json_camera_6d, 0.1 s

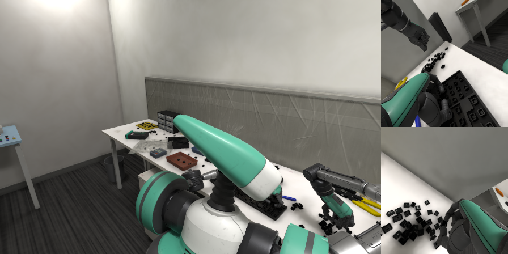R 567 381 770, 1 94 34, 66 24 -71, 4, tips 18 33 107, 18 58 107, 6 45 64, -10 42 58, -22 41 52. L 403 387 971, 12 97 22, -65 -9 75, 8, tips 17 -32 103, 18 -65 108, 6 -43 74, -10 -40 66, -22 -39 60. Base. Camera 702, -1 -94 -33
{"right": {"position": [0.567, 0.381, 0.770], "rotation": [0.754, -0.230, 0.615, 0.656, 0.245, -0.714], "gripper": 0.004, "thumb": [0.018, 0.033, 0.107], "index": [0.018, 0.058, 0.107], "middle": [0.006, 0.045, 0.064], "ring": [-0.010, 0.042, 0.058], "little": [-0.022, 0.041, 0.052]}, "left": {"position": [0.403, 0.387, 0.971], "rotation": [-0.750, 0.232, -0.619, -0.651, -0.092, 0.754], "gripper": 0.008, "thumb": [0.017, -0.032, 0.103], "index": [0.018, -0.065, 0.108], "middle": [0.006, -0.043, 0.074], "ring": [-0.010, -0.040, 0.066], "little": [-0.022, -0.039, 0.060]}, "base": [0.000, 0.000, 0.000]}

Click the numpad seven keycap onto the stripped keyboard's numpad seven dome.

{"right": {"position": [0.568, 0.383, 0.772], "rotation": [0.754, -0.227, 0.616, 0.656, 0.245, -0.714], "gripper": 0.000, "thumb": [0.018, 0.036, 0.105], "index": [0.019, 0.055, 0.106], "middle": [0.006, 0.045, 0.065], "ring": [-0.010, 0.042, 0.058], "little": [-0.021, 0.041, 0.053]}, "left": {"position": [0.404, 0.405, 0.977], "rotation": [-0.752, 0.224, -0.621, -0.650, -0.094, 0.754], "gripper": 0.010, "thumb": [0.018, -0.029, 0.107], "index": [0.018, -0.065, 0.108], "middle": [0.006, -0.044, 0.073], "ring": [-0.010, -0.040, 0.065], "little": [-0.021, -0.039, 0.059]}, "base": [0.000, 0.000, 0.000]}
